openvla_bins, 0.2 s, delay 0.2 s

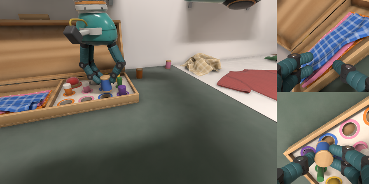R -88 -39 324, 2 83 56, -98 -10 19, 18, tips 0 -18 145, 12 17 146, -12 16 147. L -378 28 204, -27 -2 96, 77 60 23, 29, tips 0 24 145, 12 -23 147, -12 -23 147. Base. Head -24 30. Camera 210, 0 -87 -50

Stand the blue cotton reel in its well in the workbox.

127 131 130 128 128 128 7 128 128 128 128 128 128 128 128 128 128 128 128 128 128 128 60 128 128 128 128 128 128 128 128 128 128 128 128 128 128
